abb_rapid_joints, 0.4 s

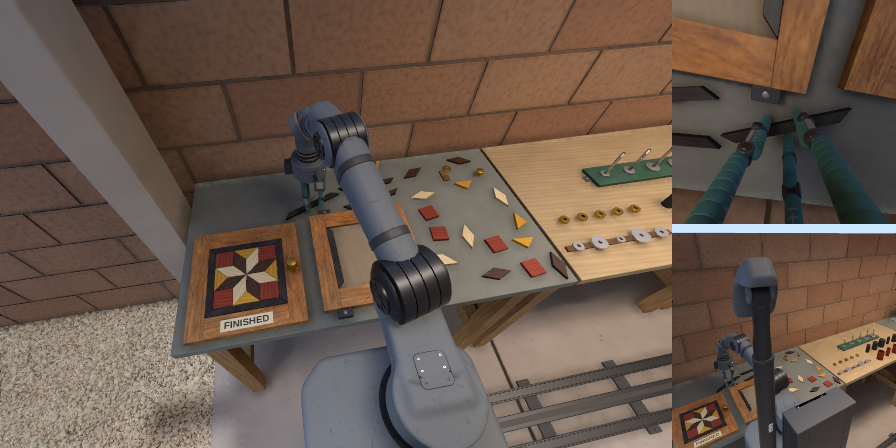R joints 0 -14 64 60 -18 67 -58, 688 118 19, 0 0 -100, -81 59 1, 40. Torso joints 779. Base. Head -10 52. Camera 14 156 766, 61 -11 -79, -17 -99 0
MoveAbsJ [0.4,-14.3,63.6,59.8,-17.8,66.6,-58.3], vmax, fine, tool0;
g_MoveTo 40.0;
Set_torso [779.3];
Set_base [0.0,0.0,0.0];
Set_head [-9.9,52.0];

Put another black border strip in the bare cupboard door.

MoveAbsJ [0.3,-14.3,63.6,59.7,-17.8,66.7,-58.3], vmax, fine, tool0;
g_MoveTo 25.3;
Set_base [0.0,0.1,0.0];
Set_head [-10.0,51.9];
